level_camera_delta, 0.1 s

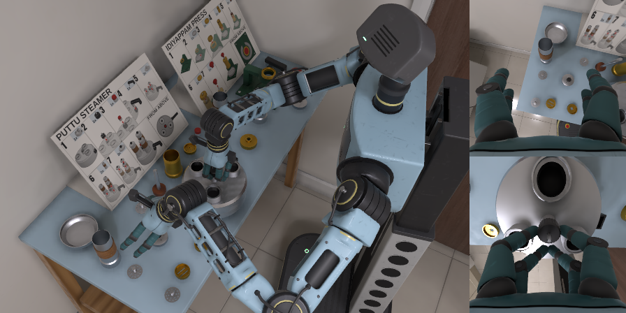R -47 1137 825, 0 100 0, 47 0 88, 28, tips 18 -20 130, 19 24 131, -19 7 131, -19 -6 132. L -224 1011 577, -55 82 17, 30 0 95, 112, tips 19 66 131, 19 -66 131, -19 -66 131, -19 66 131. Base. Camera 2022, 0 79 62, 100 0 0

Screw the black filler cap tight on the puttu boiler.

R501500501499489500513t500490500i500508499m500513499r500487499 L500500500t500500500i500500500m500500500r500500500 B500500500
